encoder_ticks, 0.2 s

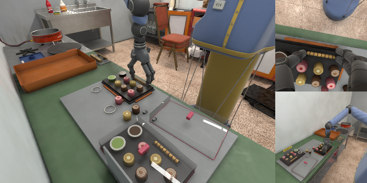R joints 107 34 -120 122 -65 2 73, 625 -145 56, 0 1 -100, -20 98 1, 95, tips 0 -59 176, 15 56 178, -15 60 178. Torso joints 660. Camera 1048 424 490, -46 -66 -60, -81 59 -2
3270,2439,681,3436,1303,2068,2874,95,0,-59,176,15,56,178,-15,60,178,660

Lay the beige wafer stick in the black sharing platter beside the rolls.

3276,2435,672,3436,1312,2070,2874,103,0,-64,176,15,61,178,-15,64,178,660
